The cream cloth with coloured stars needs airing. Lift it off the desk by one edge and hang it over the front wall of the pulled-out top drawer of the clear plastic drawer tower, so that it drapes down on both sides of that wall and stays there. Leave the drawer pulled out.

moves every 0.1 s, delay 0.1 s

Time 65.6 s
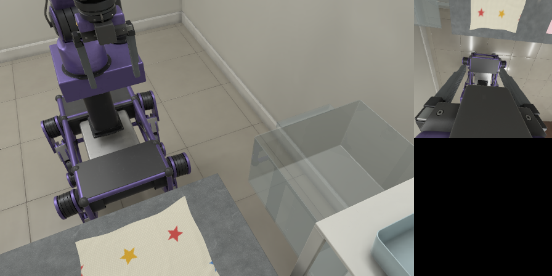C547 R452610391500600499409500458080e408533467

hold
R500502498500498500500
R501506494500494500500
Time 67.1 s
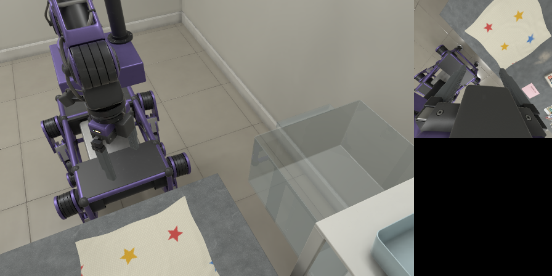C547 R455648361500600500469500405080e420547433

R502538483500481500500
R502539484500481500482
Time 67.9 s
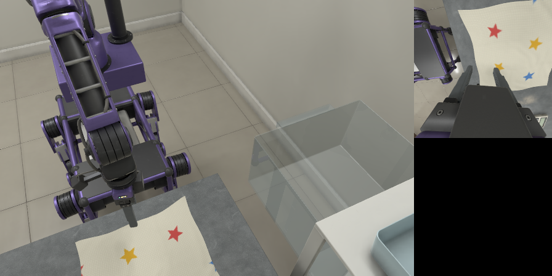C547 R456681351500600501526501404050e422565412

R500521499499484500500
R500516499499488500500
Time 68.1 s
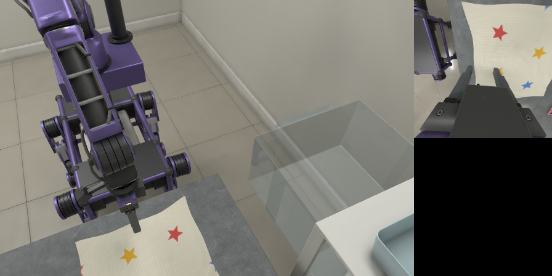C547 R456687351500600500540500409050e422567410

R500510500500493500500
R500504500500497500500
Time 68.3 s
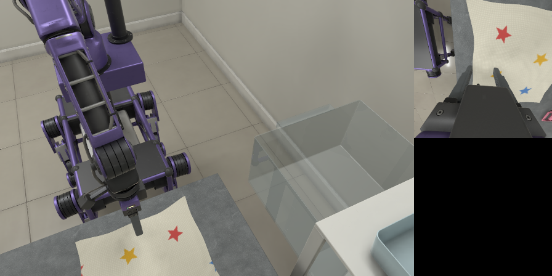C547 R456689350500600500544500410050e422569409

hold
hold
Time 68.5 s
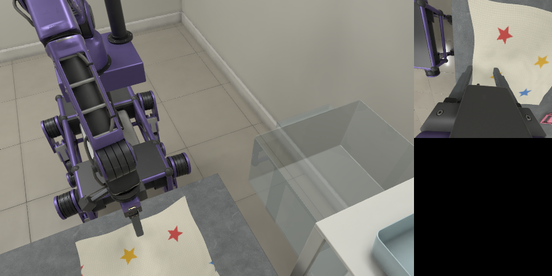C547 R456689350500600500545500410050e422569409

R500500500
R500507499
R500517498500499500500
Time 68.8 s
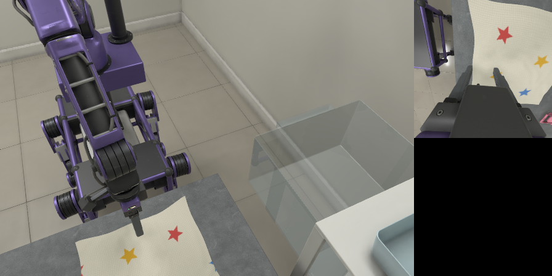C547 R456689350500600500544500410050e422569408

R500521498
R500519499500498500500
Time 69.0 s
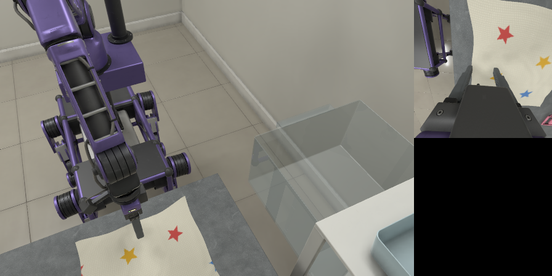C547 R456694350500600500545500411050e423572406

R500513499
R501507499
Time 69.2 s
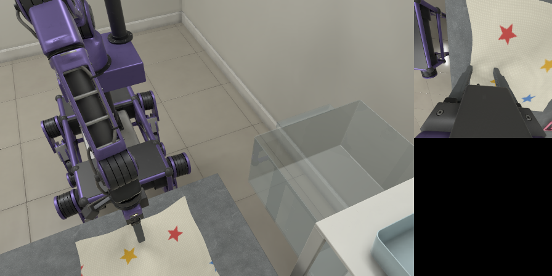C547 R456698350500600500547500411050e423574405

hold
R500501500
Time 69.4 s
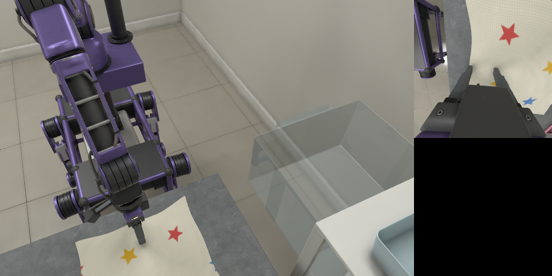C547 R457698349500600500547500412050e423575405

hold
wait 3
R500502500
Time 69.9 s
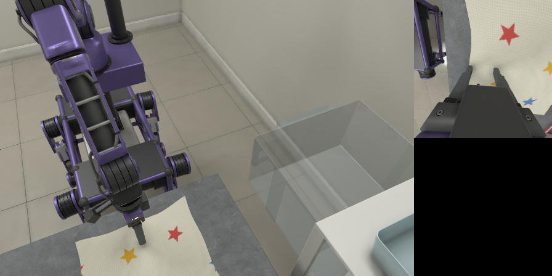C547 R457699349500600500547500411050e423575405

hold
hold
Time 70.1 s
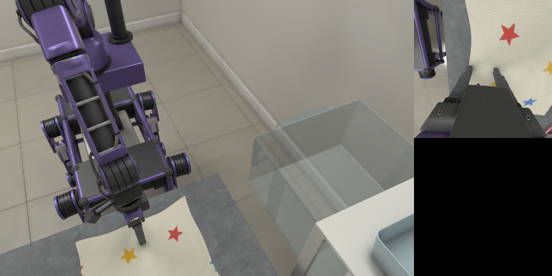C547 R456699349500600500547500411050e423575405

R500500500
hold
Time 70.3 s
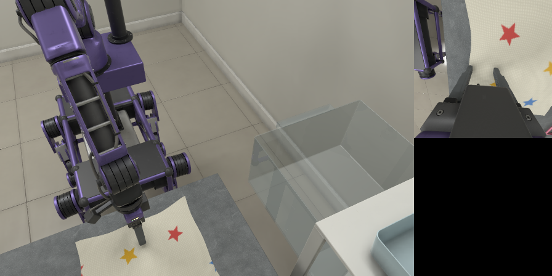C547 R456699349500600500547500411050e423575405

hold
R500501500
R500502500
R500502500
